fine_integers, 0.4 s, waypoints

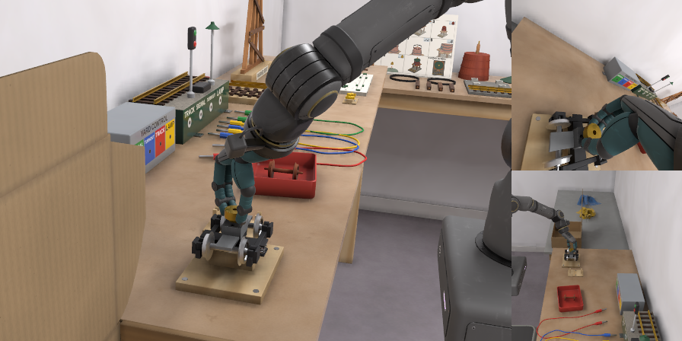R 457 164 88, 0 0 -100, 73 -69 0, 19, tips 13 23 104, 18 55 105, 3 56 105. Base. Camera 274 865 404, 21 -92 -34, -97 -23 5
45707,16388,8781,-28820,-12455,-83,1949,1286,2330,10423,1792,5502,10502,336,5575,10486,0,0,0

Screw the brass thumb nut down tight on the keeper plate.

45735,16304,8714,-31373,1900,66,353,1586,4832,9421,1688,4008,9909,357,4824,10184,-18,10,0
